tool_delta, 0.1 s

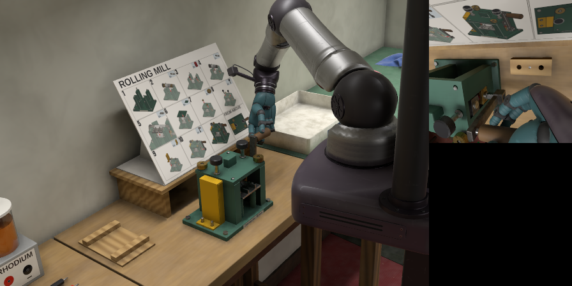R 88 625 1390, 4 24 -97, -27 94 22, 16, tips 15 31 124, 25 62 125, 7 63 125, -10 43 56, -22 42 51. Camera 798, -3 42 91, 100 6 0

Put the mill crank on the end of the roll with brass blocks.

R501501502500500502486t501520493i497487496m499487494r500500500l501499500
